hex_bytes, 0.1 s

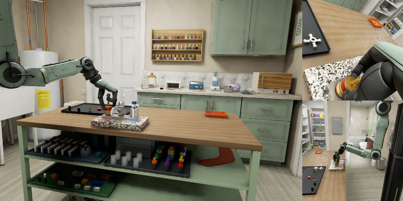R -235 228 1079, 0 100 0, 91 0 40, 15, tips 20 32 149, 20 79 150, 8 54 76, -14 51 68. Base. Camera 1143, 0 17 99, 100 -2 0

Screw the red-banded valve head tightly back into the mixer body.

800806800800803851FFC800800800800800800800800800800800800800800800
